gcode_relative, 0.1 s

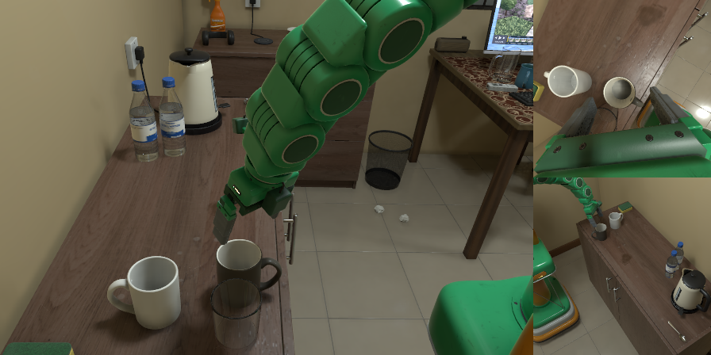R 140 550 170, 26 21 -94, 63 -77 0, 94. Camera -396 547 605, 84 -4 -55, -2 -100 4

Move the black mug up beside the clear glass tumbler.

G91 G1 X-2.5 Y-13.4 Z12.2 A-0.1 B0.2 C0.1 S94.0
